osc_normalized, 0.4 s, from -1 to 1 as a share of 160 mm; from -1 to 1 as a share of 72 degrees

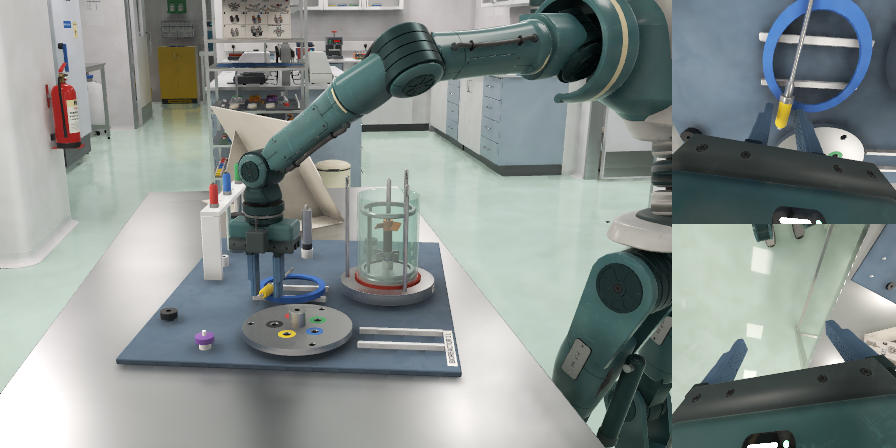R 407 -88 378, 0 0 -100, 0 100 0, 110. L 272 672 46, 0 0 -100, -72 -70 1, 30. Base. Camera -744 1142 474, 83 -49 -27, -51 -86 0

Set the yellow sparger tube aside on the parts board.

[0.000, 0.000, 0.000, 0.000, 0.000, 0.000, -1.00, 0.000, -0.001, -0.002, 0.000, 0.000, 0.000, 0.97, 0.000, 0.000, 0.000]
